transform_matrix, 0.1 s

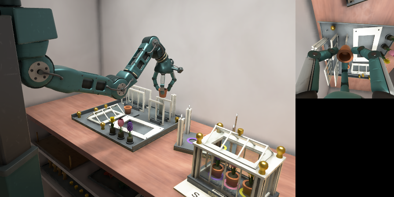R 614 -299 207, 9 1 -100, -60 80 -4, 41, tips 0 -28 152, 25 14 152, -26 15 152. Base. Camera -523 -533 573, 91 25 -34, 27 -96 2
matrix: -0.798 -0.596 0.092 0.614 -0.597 0.802 0.013 -0.299 -0.082 -0.044 -0.996 0.207; gripper: 0.041; thumb: 0.000 -0.028 0.152; index: 0.025 0.014 0.152; middle: -0.026 0.015 0.152
base: 0.000 0.000 0.000

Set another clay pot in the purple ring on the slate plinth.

matrix: -0.824 -0.561 0.084 0.579 -0.562 0.827 0.012 -0.344 -0.076 -0.037 -0.996 0.214; gripper: 0.026; thumb: 0.000 -0.019 0.150; index: 0.015 0.009 0.148; middle: -0.015 0.008 0.149
